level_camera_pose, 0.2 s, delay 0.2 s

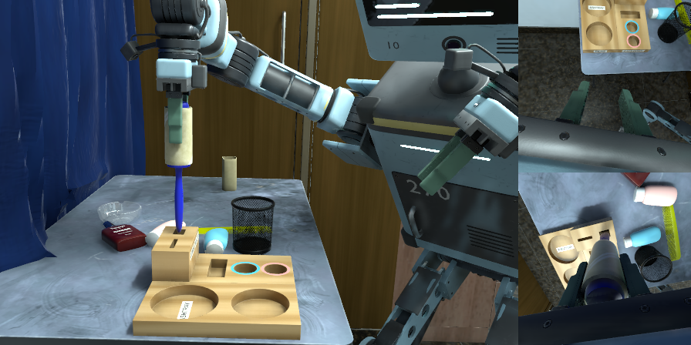R -132 123 770, -1 100 0, 2 0 100, 41. L 230 147 594, -57 80 16, 27 0 96, 42. Base. Camera 373, 1 24 97, 100 -3 0
R467531442499600500502500600041 L557537398443580516527500596042 B500500500

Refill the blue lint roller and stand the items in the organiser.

R467540442499600500502500600039
